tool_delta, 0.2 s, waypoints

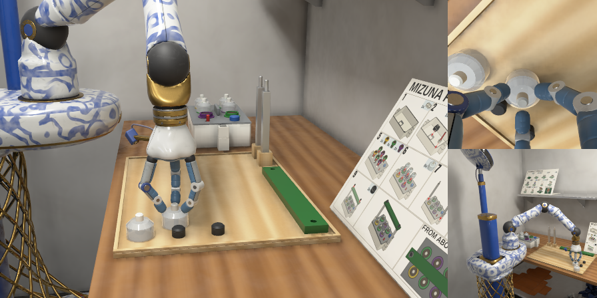R -91 341 825, 1 100 -1, 86 -1 51, 32, tips 0 -24 146, 21 12 146, -20 12 147. Base. Camera 394, 0 28 96, 100 0 0

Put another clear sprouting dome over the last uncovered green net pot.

R500500499500500500493t500504500i496498500m505497499 B500500500
